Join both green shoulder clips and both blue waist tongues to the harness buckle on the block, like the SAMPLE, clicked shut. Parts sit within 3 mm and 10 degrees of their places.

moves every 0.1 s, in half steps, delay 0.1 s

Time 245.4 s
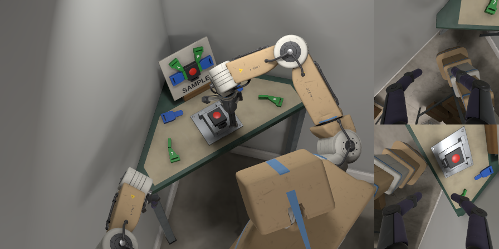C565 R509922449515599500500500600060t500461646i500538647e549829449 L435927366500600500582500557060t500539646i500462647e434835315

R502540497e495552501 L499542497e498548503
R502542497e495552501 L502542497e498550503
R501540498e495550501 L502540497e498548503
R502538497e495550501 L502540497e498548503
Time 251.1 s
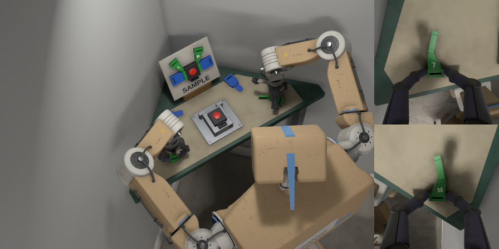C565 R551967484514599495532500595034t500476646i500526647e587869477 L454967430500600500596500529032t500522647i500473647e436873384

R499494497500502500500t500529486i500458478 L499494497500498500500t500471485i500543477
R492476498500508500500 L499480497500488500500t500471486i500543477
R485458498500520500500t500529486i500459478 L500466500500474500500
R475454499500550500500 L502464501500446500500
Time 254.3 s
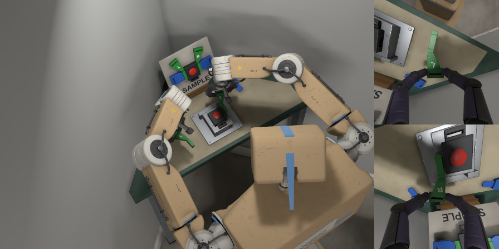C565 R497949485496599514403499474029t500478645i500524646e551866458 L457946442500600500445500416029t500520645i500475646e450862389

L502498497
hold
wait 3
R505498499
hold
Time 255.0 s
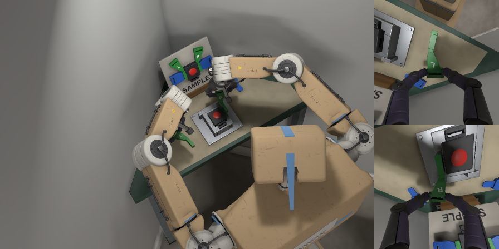C565 R497950485496599514403499474029t500478645i500524646e551866458 L457946442500600500445500416029t500520645i500475646e450862389

hold
hold
R504510493500502500500
R503522490500504500500
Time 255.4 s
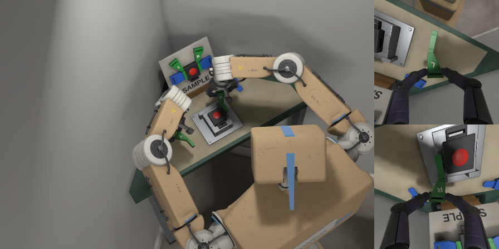C565 R498950485496599514403499474029t500478645i500524646e552866459 L457946442500600500445500417029t500520645i500475646e450862389

R501524491
R498520492
R499512495 Lt500473487i500544476
R500508496
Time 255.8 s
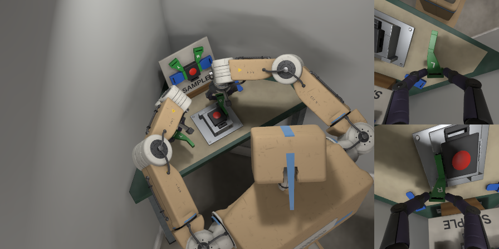C565 R497954484496599514403499476029t500478645i500524646e551869459 L457946442500600500445500417029t500520645i500475646e450862389

hold
hold
R503498499
hold
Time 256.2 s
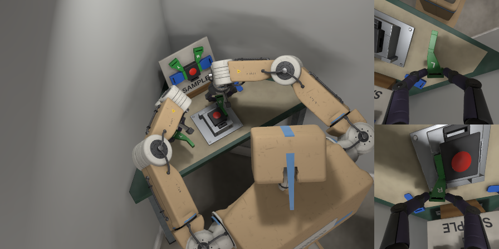C565 R497956483496599514403500476029t500478645i500524646e550870459 L457946442500600500445500417029t500520645i500475646e450862389

hold
hold
Rt500515495i500477492
R502496497t500501500i500499500
Rt500498500i500502500
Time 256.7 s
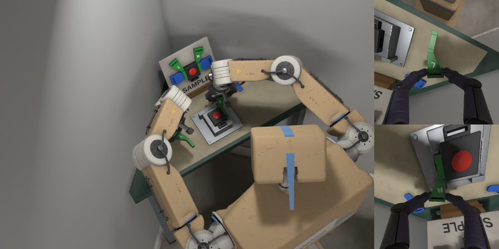C565 R497956484496599514403499476030t500478645i500524646e550870459 L457946442500600500445500417029t500520645i500475646e450862389

R502492497t500496500i500503500
R499478495502492501500t500489500i500509500
R492462493502480501500t500482500i500516500
R479458488502454501500t500486500i500512500
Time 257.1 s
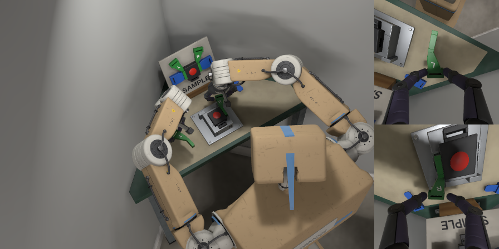C565 R496953483495599514404499472045t500470646i500531647e550869459 L457946442500600500445500417029t500520645i500475646e450862389

R468462483503430502500t500493500
R462474482503424502500
R462486482503432502500
R462492482502454501500
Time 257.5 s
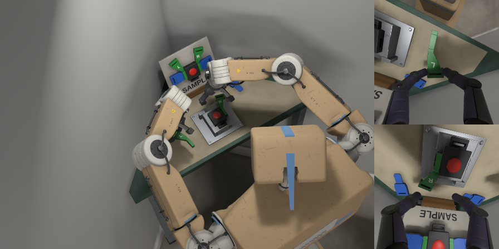C565 R489947480488598512426499433065t500459646i500540646e550864456 L457946442500600500445500416029t500520645i500475646e450862389

R465496484502478501500
R478498487
R491498492
hold
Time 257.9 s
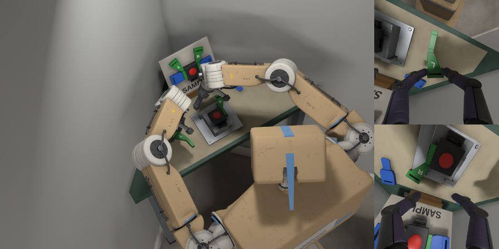C565 R483947478486598511437500422065t500459646i500540646e545865452 L457946442500600500445500417029t500520645i500475646e450862389

R504498498500500500500
R504498498
hold
B501499499
B505496489
B513491471
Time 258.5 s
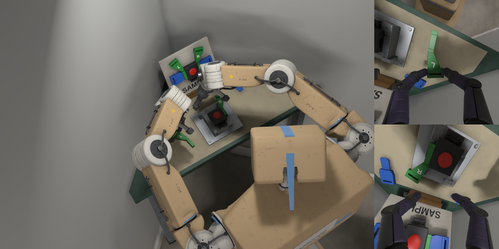C565 R483947478486598511437500422065t500459646i500540646e545866451 L457946442500600500445500417029t500520645i500475646e450862390

B520486455
B523483448
B521484451
L501496494500500500500 B516488464
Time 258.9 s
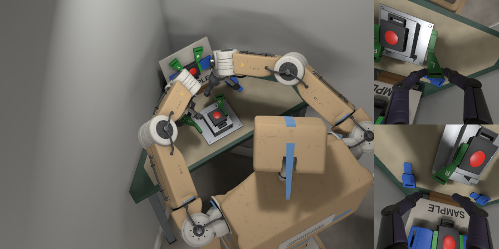C565 R496947493487598512429500429065t500459646i500540646e555866459 L467946461500600500436500423029t500520645i500475646e455862409

B508495483
hold
L496496491
hold
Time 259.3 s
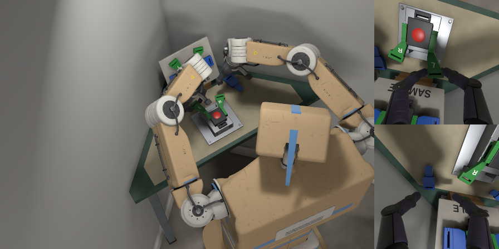C565 R505947501488598513425499434065t500459646i500540646e562865464 L474946471500600500431500428029t500520645i500475646e457862419

hold
hold
hold
hold
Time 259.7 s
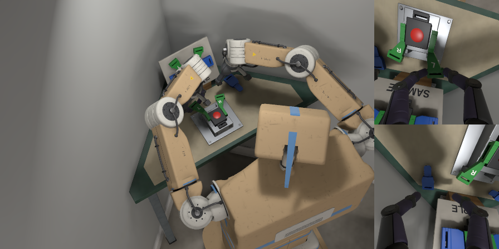C565 R505947501488598513425500434065t500459646i500540646e561866463 L473946470500600500431500427029t500520645i500475646e458862419

L505512496
L507526497501498498500
L508534498
L505528499
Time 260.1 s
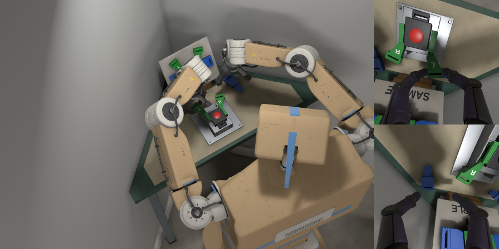C565 R505947500488598513425500434065t500459646i500540646e561866463 L474949470501600500432500427029t500520645i500475646e457864420

L507524500
L507516500
L505512499
L504508498
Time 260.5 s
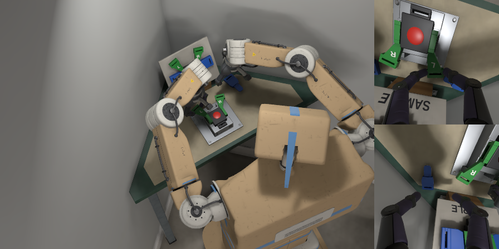C565 R505947500488598513425500434065t500459646i500540646e561866463 L475955471501600500432500427029t500520645i500475646e457868421

hold
hold
L504498498
hold
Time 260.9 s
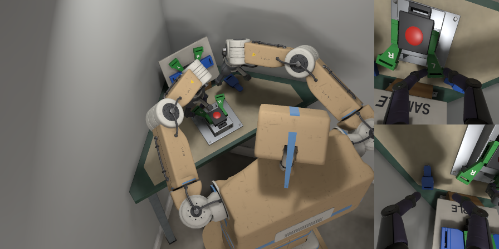C565 R505947500488598513425500434065t500459646i500540646e561866463 L475956471501600500432501427029t500521645i500475646e457869421

hold
hold
R507504511 L504496498t500486495i500524491
R512512526 Lt500499500i500501500
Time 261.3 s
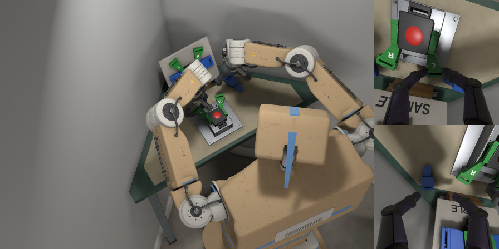C565 R505947501488598513425500434065t500459646i500540646e561866463 L475956471501600500432501427029t500521645i500475646e457869421

R516532533 L503496499t500502500i500498500
R516548533 L504492498t500503500i500496500
R511550525 L512472496t500511500i500490500
R508540514 L515452490502494501500t500520499i500484500
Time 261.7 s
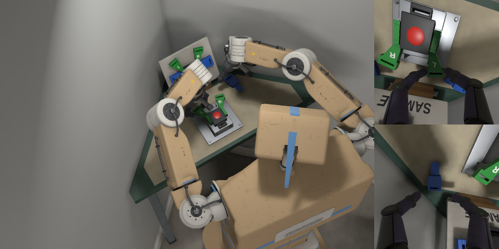C565 R507955508488598513425500434065t500459646i500540646e560872464 L476955471501600500432501427036t500525646i500472646e458868421

R507522504 L494452483502462504500t500515500i500489500e494466487
R505508499 L468468476503424507500t500507500e480470483
R502502497 L451488478503402511500e482484487
R502500497 L441502481502392513500e493496496
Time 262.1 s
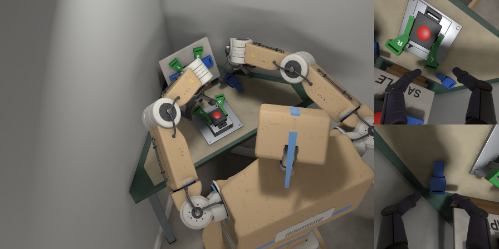C565 R507959510488598513425500434065t500459646i500540646e559877465 L473947468497600502461501408065t500541646i500460646e456862419

L439514489500394512500e500518507
L435522496500406512500e503532514
L427534505499440509500
L425540516500476504500
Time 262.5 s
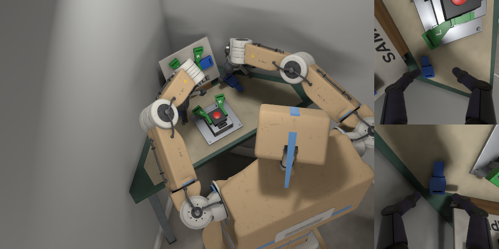C565 R507960510488598513425500434065t500459646i500540646e559877465 L459951467489599497530500405065t500541646i500460646e454864418

L441536521
L459528522
L479516516
L493506508
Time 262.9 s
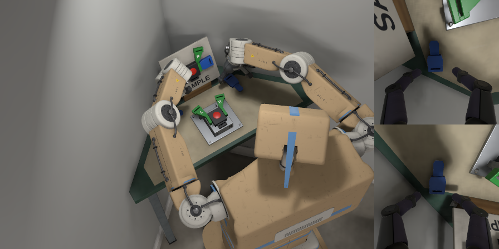C565 R507960510488598513425500434065t500459646i500540646e559877465 L447959472489599496534500406065t500541646i500460646e455873422

L500500500
hold
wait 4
L503498495
R506496494 L504498493
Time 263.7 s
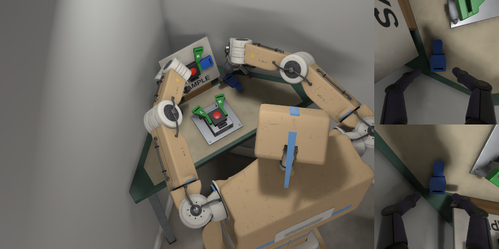C565 R507960510488598513425500434065t500459646i500540646e559877465 L447959472488599496534500406065t500541646i500460646e456873422

hold
L503496495
hold
R504498498
R503508495t500505500i500495500 L501506494t500495500i500505500
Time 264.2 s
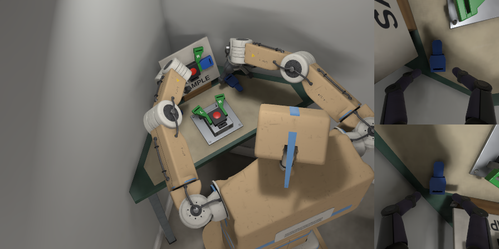C565 R507959509488598513425500434065t500459646i500540646e560877465 L447959472488599496534500406065t500541646i500460646e455873422

R504522493500502500500 L500522488
R504530493t500505500i500495500 L500532488499500497500t500495500i500505500
R503528495t500505500i500495500 L501528491t500495500i500505500
R503520495t500505500i500495500 L501520494500500500500t500495500i500505500
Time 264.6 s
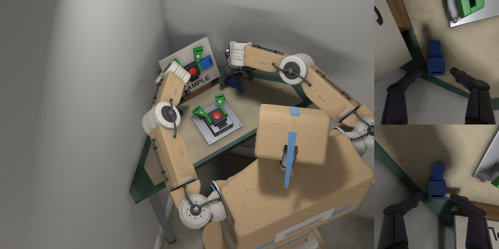C565 R507964509488598513424500435055t500464646i500536646e559880465 L447964471490599495534499406055t500536646i500464646e454875422

R505512496t500505500i500495500 L502512497t500495500i500505500
R505504496t500505500i500495500 L502504497t500495500i500505500
Rt500505500i500495500 Lt500495500i500505500
Rt500505500i500495500 Lt500495500i500505500
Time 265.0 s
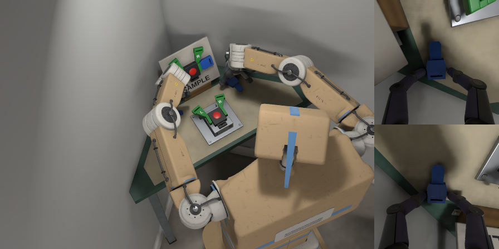C565 R507967509488598513424500435043t500471646i500530647e559882465 L447967471489599496534499406043t500529646i500470647e454878422

Rt500505500i500495500 Lt500495500i500505500
Rt500505500i500495500 Lt500498500i500501500
Rt500507498i500488497 Lt500485495i500523492
Rt500523491i500464485 Lt500470486i500544477
Rt500536480i500448467 Lt500459476i500555461
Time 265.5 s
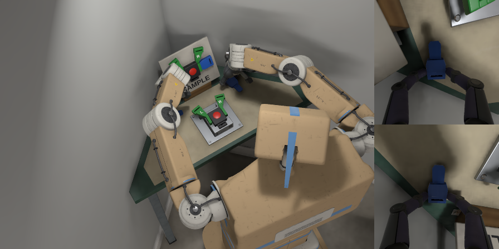C565 R507967509488598513424500435036t500475646i500528647e559882465 L447967471489599496534500406036t500525646i500473646e454878422

R508486495501504498500t500539477i500445462 L511490490i500554463
R511466493501512498500t500540477i500444462 L525478482i500555462
R516452489500532500500 L537462466500498500500t500461478
R525452482499562502500 L544446445500496500500t500462478
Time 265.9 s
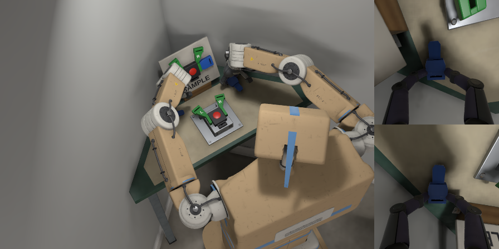C565 R508964509489598514422501438032t500477645i500526646e559880465 L449965470489599496534500406032t500523645i500474646e453876421

R532458477500586500500t500535481i500447467 L532440426500490500500e453446465
R539464474500598500500t500539478i500444462 L511446411500482500500e448444455
R543470470500602500500e497484493 L490458408498476499500e448450450
R547474468498602499500e498474492 L478470415498476499500e453462451
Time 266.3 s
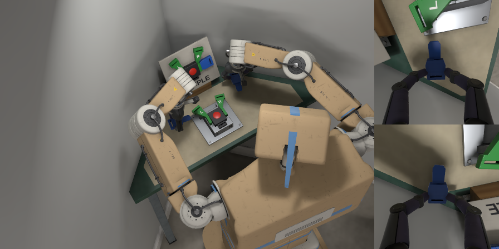C565 R513956506497598518401500487033t500477645i500526646e561875466 L455955457489599496540501408032t500523645i500474646e443865413

R546478467498600499500e497470489 L484480437497484498500e465482465
R544484466500598500500e499476490 L500490461e480500486
R540488464500592500500e500480493 L511494481497498501500e493510500
R536492463500582500500e501490498 L511496493
